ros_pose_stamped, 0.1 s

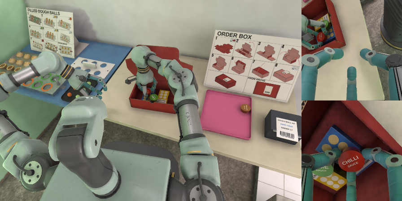R 592 65 850, 0 0 -100, 99 14 0, 40, tips 0 -29 146, 24 14 147, -24 13 146. L 444 238 973, 7 -66 -75, -100 -4 -5, 34, tips 0 25 147, 22 -12 146, -22 -12 146. Base. Camera -82 -161 1593, 62 19 -76, 20 -98 -8
right_pose: {position: {x: 0.5920, y: 0.0650, z: 0.8495}, orientation: {x: 0.657, y: 0.754, z: -0.001, w: 0.001}}
right_gripper: {position: 0.0400}
right_thumb: {thumb_x: 0.0000, thumb_y: -0.0288, thumb_z: 0.1462}
right_index: {index_x: 0.0239, index_y: 0.0141, index_z: 0.1465}
right_middle: {middle_x: -0.0242, middle_y: 0.0129, middle_z: 0.1465}
left_pose: {position: {x: 0.4438, y: 0.2379, z: 0.9733}, orientation: {x: 0.670, y: -0.654, z: 0.271, w: 0.226}}
left_gripper: {position: 0.0339}
left_thumb: {thumb_x: 0.0000, thumb_y: 0.0251, thumb_z: 0.1469}
left_index: {index_x: 0.0215, index_y: -0.0124, index_z: 0.1464}
left_middle: {middle_x: -0.0215, middle_y: -0.0124, middle_z: 0.1464}
base: {forward: 0.0000, left: 0.0000, turn_left: 0.000}

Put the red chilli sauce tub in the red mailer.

right_pose: {position: {x: 0.5920, y: 0.0649, z: 0.8493}, orientation: {x: 0.657, y: 0.754, z: -0.001, w: 0.001}}
right_gripper: {position: 0.0272}
right_thumb: {thumb_x: 0.0000, thumb_y: -0.0294, thumb_z: 0.1462}
right_index: {index_x: 0.0244, index_y: 0.0141, index_z: 0.1465}
right_middle: {middle_x: -0.0243, middle_y: 0.0134, middle_z: 0.1465}
left_gripper: {position: 0.0344}
left_thumb: {thumb_x: 0.0000, thumb_y: 0.0253, thumb_z: 0.1469}
left_index: {index_x: 0.0221, index_y: -0.0123, index_z: 0.1468}
left_middle: {middle_x: -0.0221, middle_y: -0.0122, middle_z: 0.1468}
base: {forward: 0.0000, left: -0.0001, turn_left: 0.000}
